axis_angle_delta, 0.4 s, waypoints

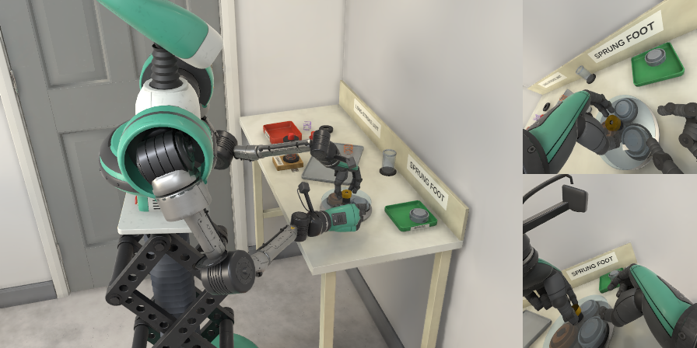R 499 113 70, 42 81 -41, 90 -34 26, 21, tips 15 22 124, 15 72 125, 6 43 74, -10 40 66, -21 39 60. L 495 202 66, -1 -1 -100, -80 -59 2, 42, tips 15 -19 124, 24 -76 125, 7 -75 125, -10 -41 61, -21 -39 55. Base. Camera 165 -1260 1020, 4 86 -51, 100 -7 -3

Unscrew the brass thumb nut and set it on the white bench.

right position: 0.0 0.0 0.0; gripper: 2.2; thumb: 0.0 0.0 0.0; index: 0.0 0.0 0.0; middle: 0.0 0.0 0.0; ring: 0.0 0.0 0.0; little: 0.0 0.0 0.0
left position: 0.0 0.0 0.2; rotation: -0.01 -0.02 -1.00 52.1; gripper: 4.2; thumb: 0.0 0.0 0.0; index: 0.0 0.0 0.0; middle: 0.0 0.0 0.0; ring: 0.0 0.0 0.4; little: 0.1 0.0 0.4
base: 0.0 0.0 0.0
